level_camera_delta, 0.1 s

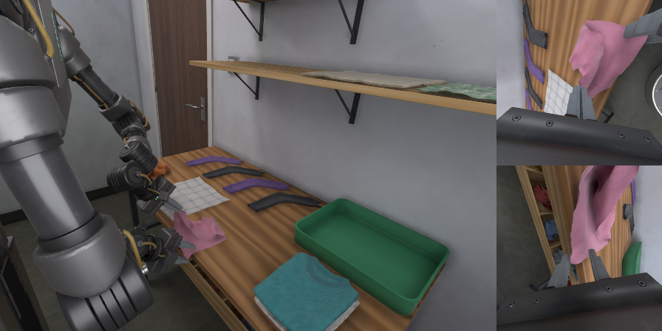R -155 579 615, 54 62 57, 42 -79 45, 36. L -207 492 724, 50 74 45, -55 67 -49, 2. Base. Camera 585, 2 41 91, 100 -5 0

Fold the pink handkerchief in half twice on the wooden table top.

R500500499500500500494 L500500500500500500498 B500500500
